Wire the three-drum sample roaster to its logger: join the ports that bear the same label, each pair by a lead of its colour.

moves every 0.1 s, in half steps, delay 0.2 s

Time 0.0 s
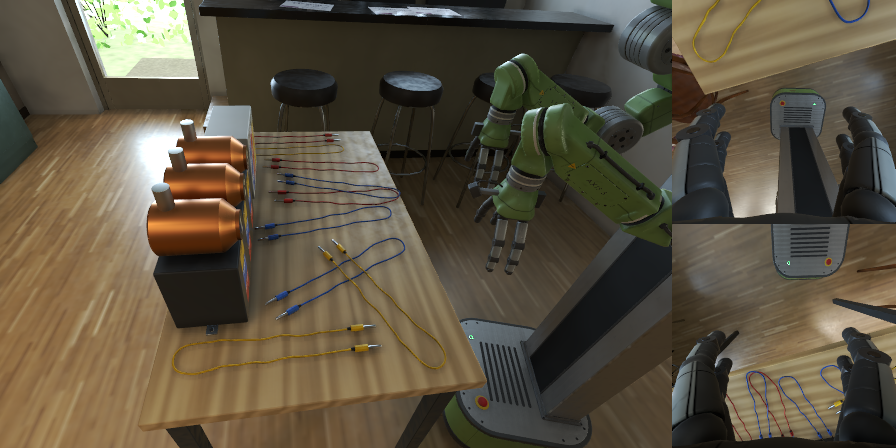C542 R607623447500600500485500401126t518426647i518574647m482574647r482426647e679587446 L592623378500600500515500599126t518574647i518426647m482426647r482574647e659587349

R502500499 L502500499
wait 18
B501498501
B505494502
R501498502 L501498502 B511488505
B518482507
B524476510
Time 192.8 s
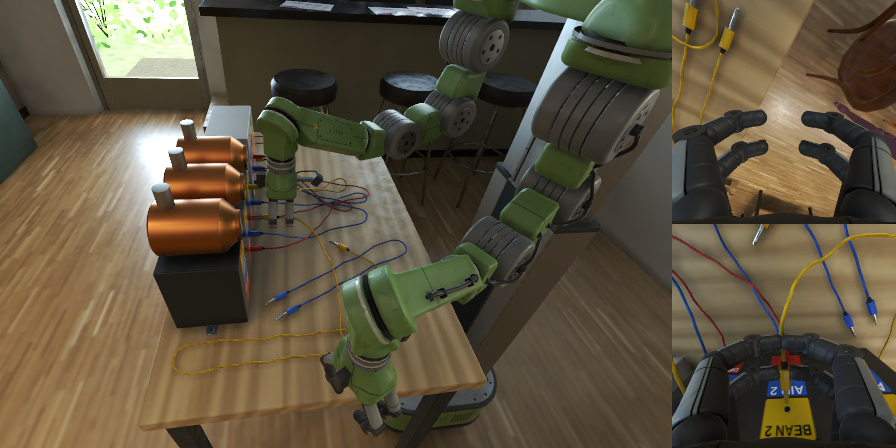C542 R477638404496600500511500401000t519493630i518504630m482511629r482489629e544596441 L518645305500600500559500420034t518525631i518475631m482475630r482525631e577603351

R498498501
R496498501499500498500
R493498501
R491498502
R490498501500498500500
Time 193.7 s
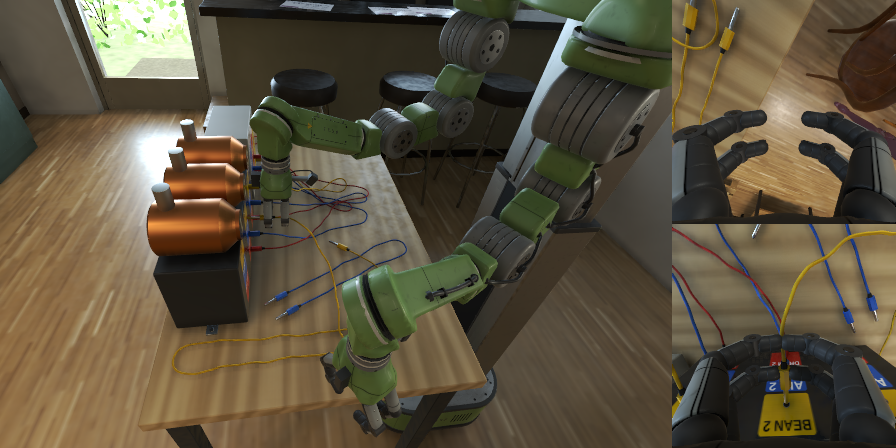C542 R474638403497600499512500401000t519493630i518504630m482511629r482489629e541595440 L518645305500600500559500420034t518524631i518475631m482475630r482525631e577603351

R493498501
R496498501
hold
hold
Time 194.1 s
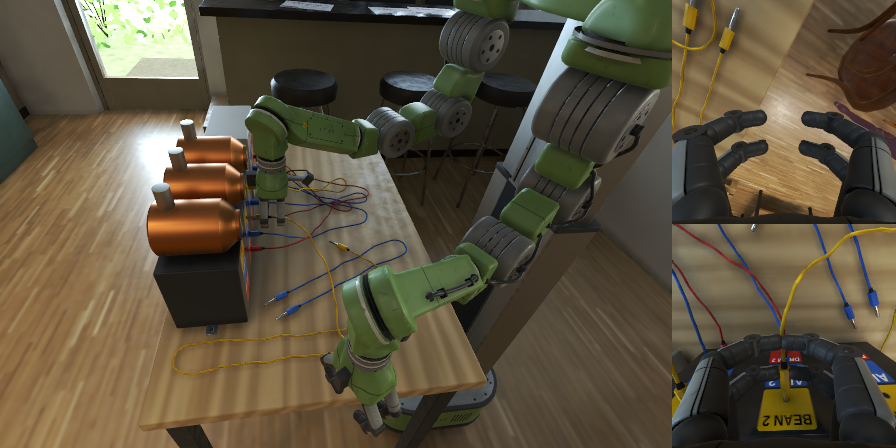C542 R472638403497600499511500401000t519493630i518504630m482511629r482489629e539594440 L518645305500600500559500420034t518525631i518475631m482475630r482525631e577603351

hold
R498500501
R496500501
R491498502500500503500
R489498502500500506500
R487498500500500506500
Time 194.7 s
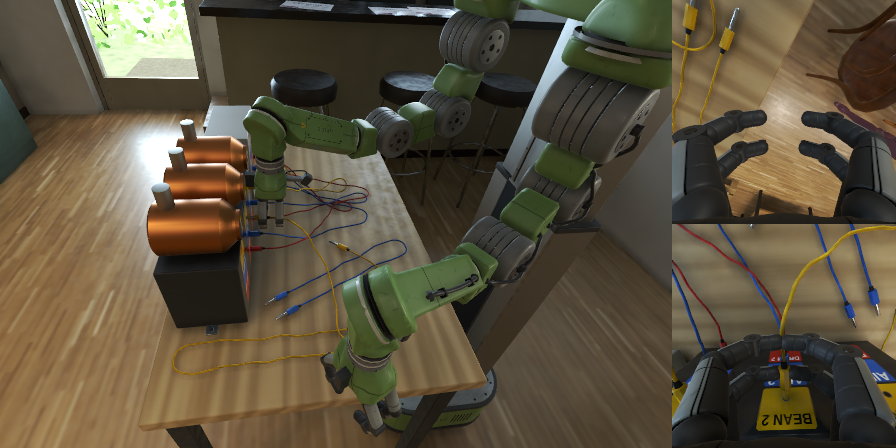C542 R471638403497600499511500401000t519493630i518504630m482511629r482489629e539594439 L518645305500600500559500420034t518525631i518475631m482475630r482525631e577603351

R486500499500500506500
R486500499500500506500
R484500500498500507500
R482500500
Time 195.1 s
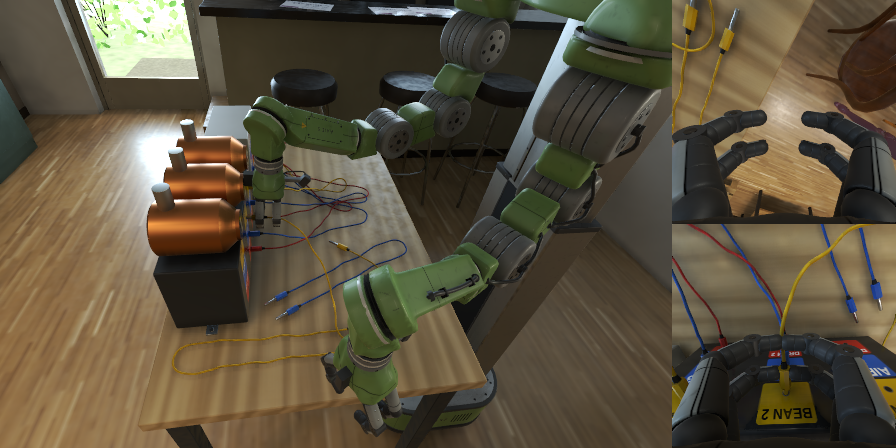C542 R469638403493600499511500401000t519493630i518504630m482511629r482489629e539595439 L519645305500600500559500420034t518525631i518475631m482475630r482525631e577603351

R479500500500500503500
R474500501
R472498501
R467498499
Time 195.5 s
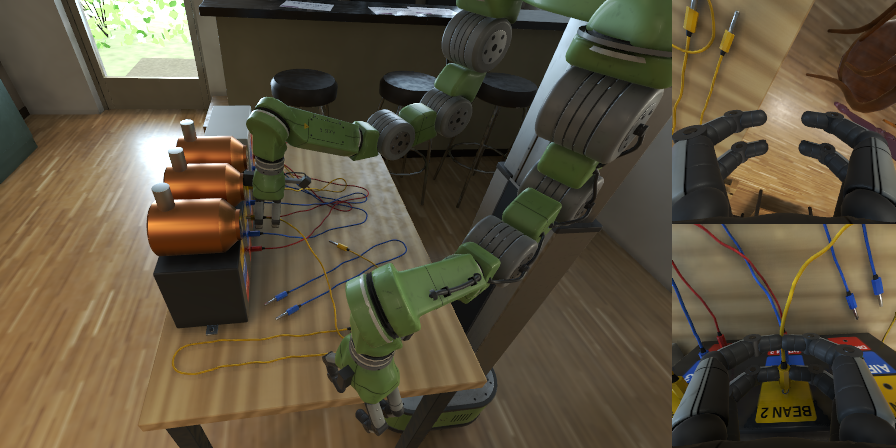C542 R468638402490600498511499401000t519493630i518504630m482511629r482489629e539596439 L519644305500600500559500420034t518525631i518475631m482475630r482525631e577603351

R473502499m500470476
R477500501t499520483
R473500499m500470477
R470500499
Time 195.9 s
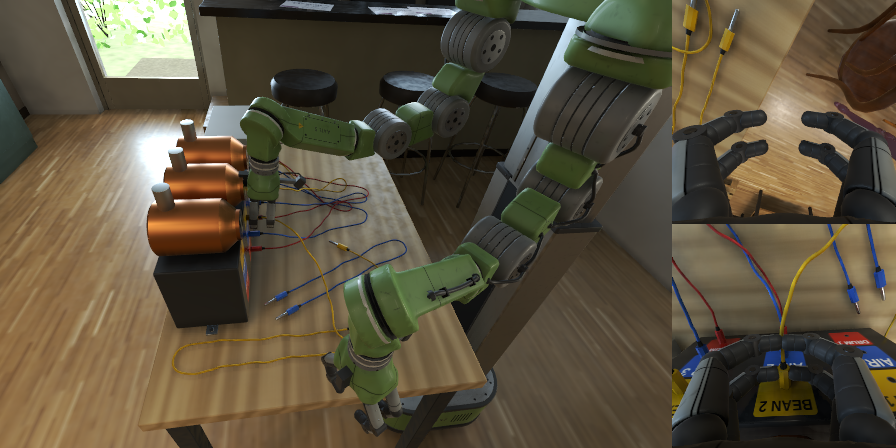C542 R466638402490599498511499401000t519493630i518504630m482511629r482489628e537595439 L519644305500600500559500420034t518524631i518475631m482475630r482525631e577603350

hold
hold
hold
R492506499
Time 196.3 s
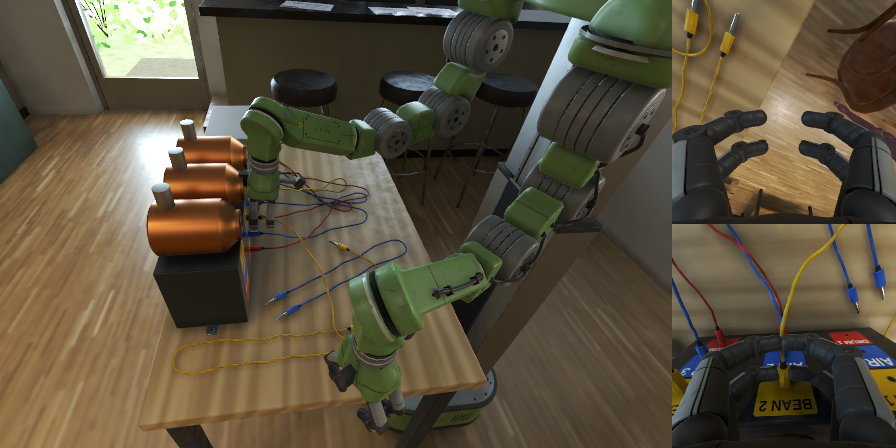C542 R466638402490599498511499401000t518493630i518504630m482511629r482488628e536595438 L520644305499600500559500420034t518525631i518475631m482475630r482525631e577603351

hold
R490506498500500497500
hold
R489504499r500530478
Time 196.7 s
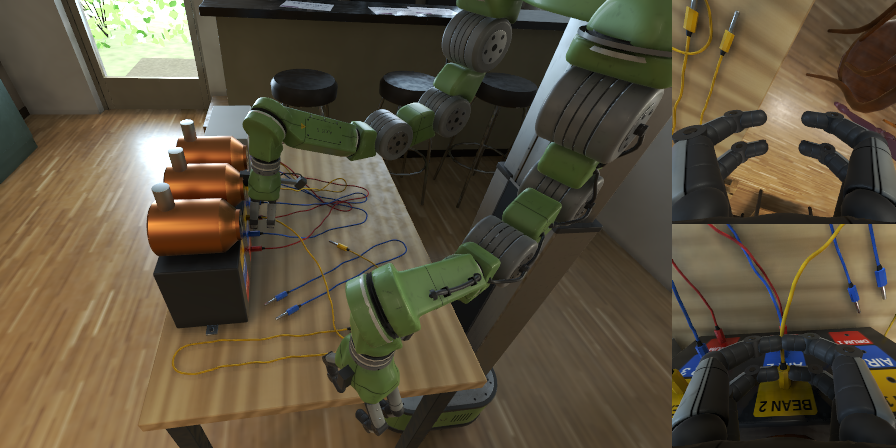C542 R466638402489599498511499401000t518493630i518504630m482511628r482488628e537596439 L519644305500600500559500420034t518525631i518475631m482475630r482525631e576603350

hold
R492504499
R500504500
R506504500
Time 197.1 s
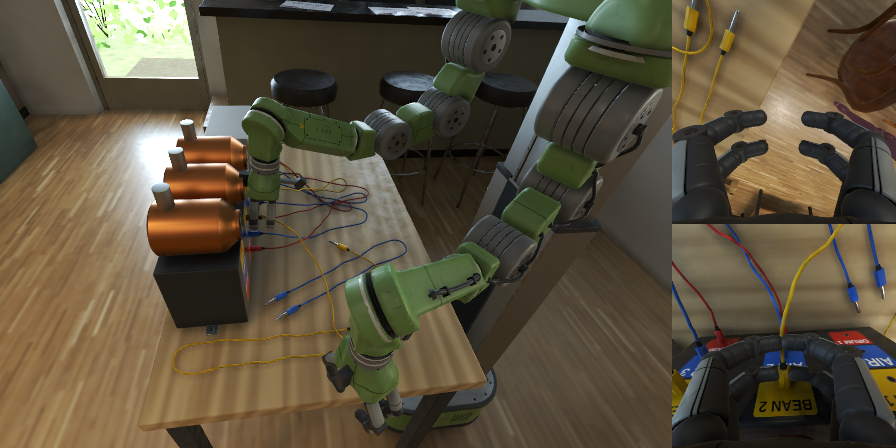C542 R466638402489599498511499401000t518493630i518504630m482511628r482488628e537596439 L519644305500600500559500420034t518525631i518475631m482475630r482525631e576603350

hold
hold
hold
hold
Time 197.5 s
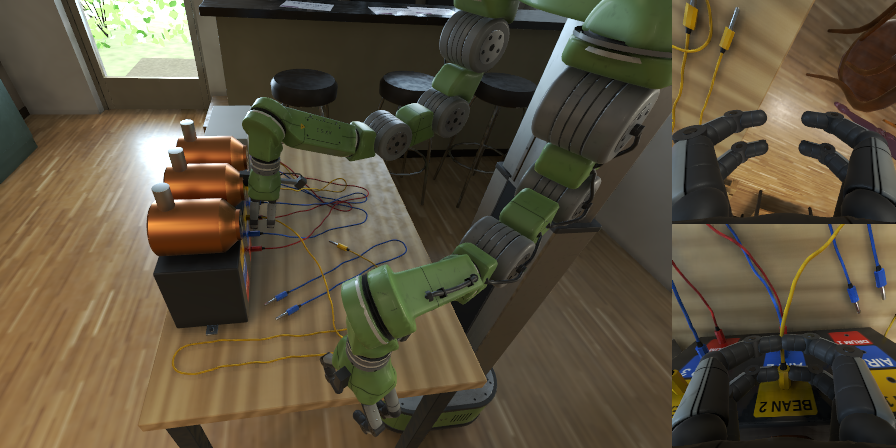C542 R466638402489599498511499401000t518493630i518504630m482511628r482488628e538596439 L518645305500600500559500420034t518525631i518475631m482475630r482525631e576603350

R503506500t501519484i500472474m500472479r500529479
Rt500508492i500486486m500484489r500517489
Rt500492500i500508498m500503500r500498500
R503504500t500483501i500520500m500513502r500488502
R508496501t500482502i500521500m500515502r500486502
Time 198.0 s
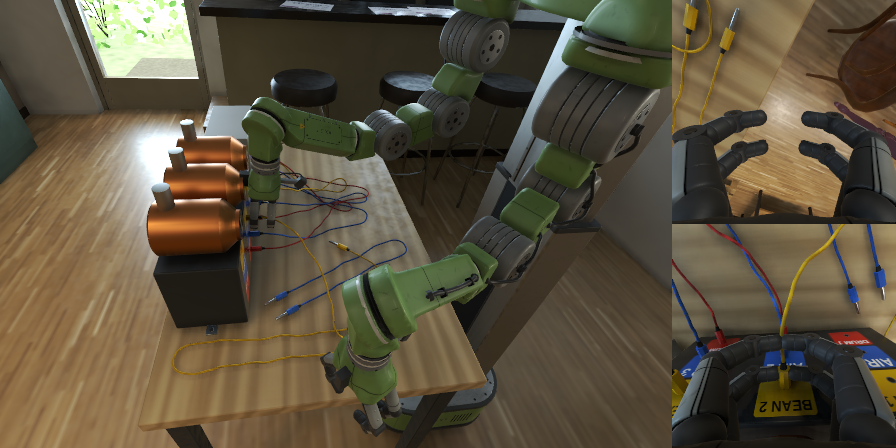C542 R466638402489599498511499401000t518492630i518505630m482511629r482488628e538596439 L518645305500600500559500420034t518525631i518475631m482475630r482525631e577603351

R518484503t500487502i500518502m500514502r500486502
R535468507t500496500i500507501m500505501r500494501
R553462510499502498500t500501500i500501501r500499501
R566476512500508497500t500502499r500502500
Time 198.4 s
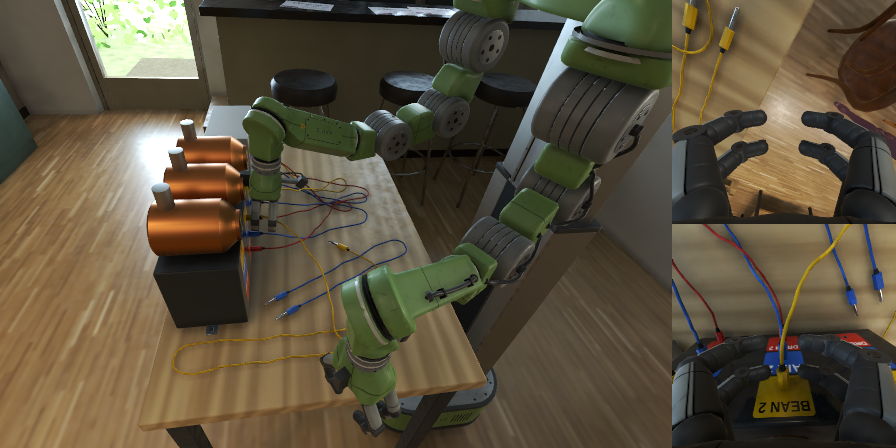C542 R467637402490599498511499401033t518475631i518524630m482524630r482476630e539596439 L518645305500600500559500420034t518525631i518475631m482475630r482525631e577603351

R573496514500516497500m500499500
R579522511502526496500i500499500
R581538512502532496500
R584548512500534494500
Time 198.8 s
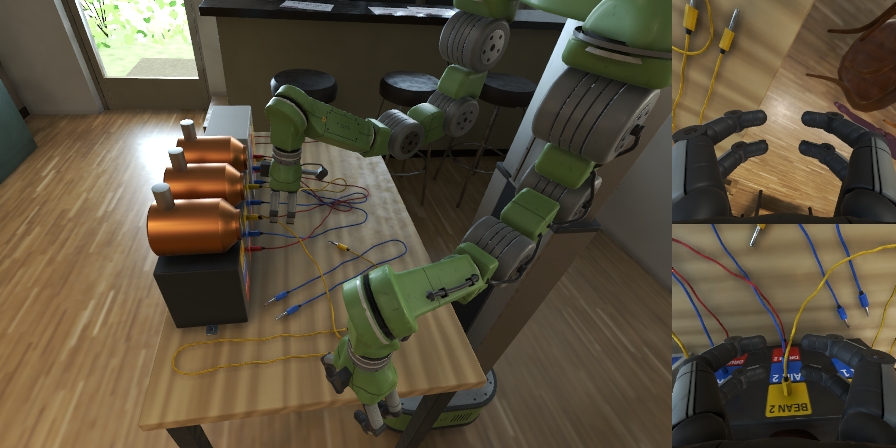C542 R481633404490600498503499400033t518476630i518525631m482525631r482475631e551598443 L518645305500600500560500420034t518525631i518475631m482475630r482525631e577603351

R586548513500534494500
R586546513500534494500
R583546513499536496500
R583548513499536496500
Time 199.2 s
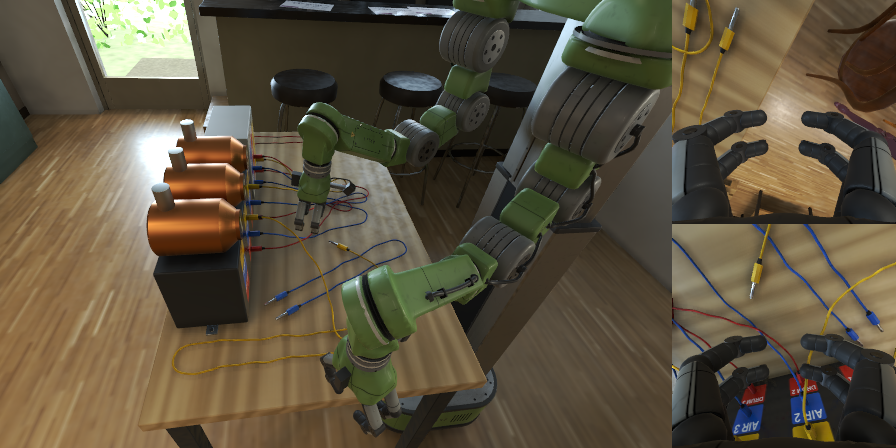C542 R496641406493600501482499402033t518476630i518525631m482525631r482475630e560605447 L518645305500600500559500420034t518524631i518475631m482475630r482525631e577603351

R581548512499534496500
R576550511499530496500
R564550510499526496500
R542544509499518496500e527518522
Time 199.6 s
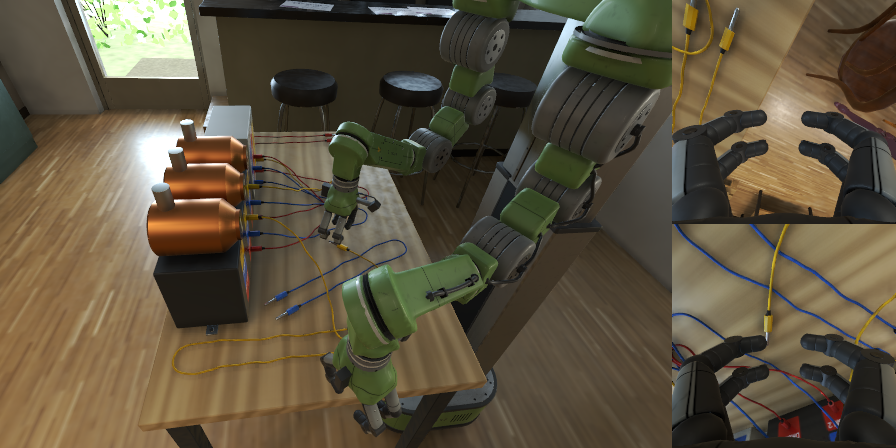C542 R513651408495600501458499409033t518476630i518525631m482525631r482475630e572613454 L518645305500600500559500420034t518525631i518475631m482475630r482525631e577603351

R520536504
R507524502499502498500
R501512502
R501504502
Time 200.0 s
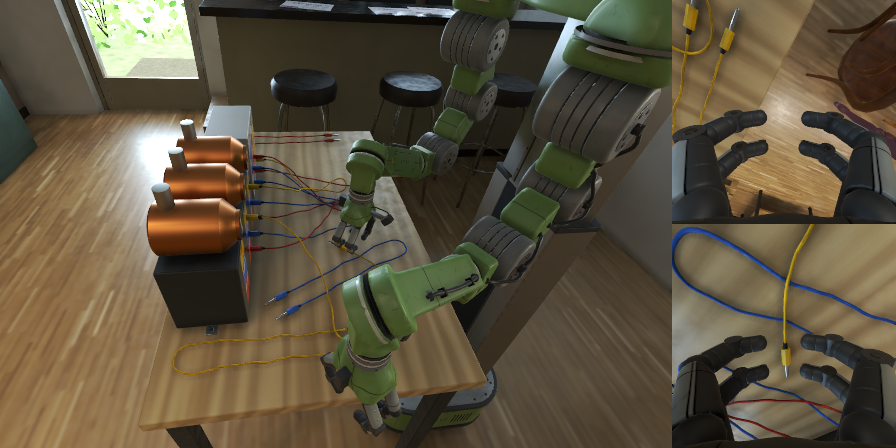C542 R523661410498600501446500416033t518476630i518525631m482525631r482475630e579618459 L518645305500600500559500420034t518525631i518475631m482475630r482525631e577603351

hold
hold
hold
R498506501501496502500t500504500i500495500m500495500r500505500
R497514503501494502500
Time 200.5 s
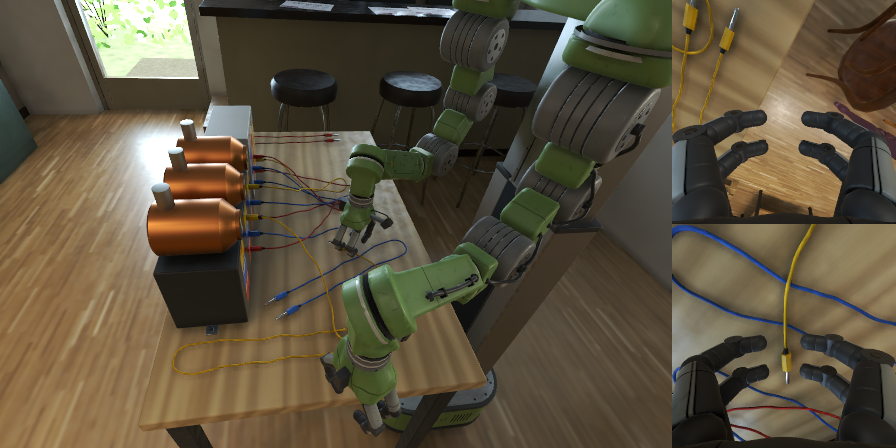C542 R523662410498600501446500416033t518476630i518525631m482525631r482475630e579619460 L518645305500600500559500420034t518524631i518475631m482475630r482525631e577603351

R497522503501492502500i500495500m500495500r500505500
R497528503501492502500t500503500i500495500m500495500r500505500
R498528501i500495500m500495500r500505500
R501526502t500502500i500495500m500495500r500505500
